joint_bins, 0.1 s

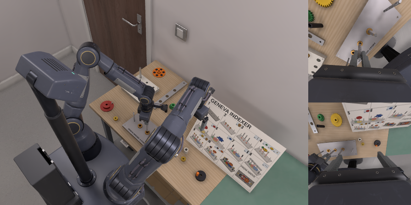R joints -11 17 3 87 -21 82 18, 453 -201 311, 0 0 -100, 0 -100 0, 110. L joints -21 36 14 109 -33 52 -2, 381 24 132, 0 1 -100, -86 -51 0, 12. Torso joints 518. Base. Camera -132 -559 1292, 43 44 -79, 72 -69 0

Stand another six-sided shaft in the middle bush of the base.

128 128 128 128 128 128 128 255 128 129 127 129 127 126 129 0 128 128 128 128
